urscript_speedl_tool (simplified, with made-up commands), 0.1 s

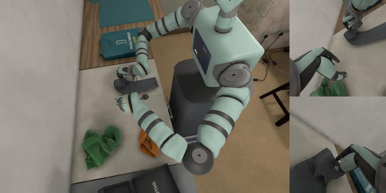R -187 743 584, -32 94 15, -85 -35 40, 0, tips 14 32 103, 14 48 104, 5 38 53. L -141 687 349, 0 100 0, 76 0 -65, 22, tips 13 -15 104, 13 -64 105, 6 -36 62. Base. Camera 1648, -4 86 51, 100 5 0

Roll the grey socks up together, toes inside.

right: speedl(in_tool([0.011, -0.072, 0.001, -0.62, 0.11, -0.25]), a=5)
right: rq_move(255)
right: set_thumb([0.000, 0.000, 0.000])
right: set_index([0.000, 0.000, 0.000])
right: set_middle([0.000, 0.000, 0.000])
left: speedl(in_tool([0.000, 0.000, 0.000, 0.00, 0.00, 0.00]), a=5)
left: rq_move(185)
left: set_thumb([0.000, 0.000, 0.000])
left: set_index([0.000, 0.000, 0.000])
left: set_middle([0.000, 0.000, 0.000])
set_base([0.000, 0.000, 0.00])
